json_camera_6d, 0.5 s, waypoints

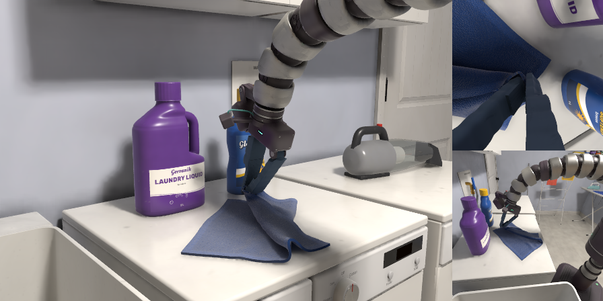R 55 88 997, -17 87 47, -50 -48 72, 3. Camera 1156, -1 -98 -18
{"arm": {"position": [0.055, 0.088, 0.997], "rotation": [-0.851, 0.114, -0.512, -0.498, -0.484, 0.720], "gripper": 0.003}}

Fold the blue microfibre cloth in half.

{"arm": {"position": [0.050, 0.101, 1.003], "rotation": [-0.888, 0.087, -0.452, -0.430, -0.510, 0.745], "gripper": 0.000}}
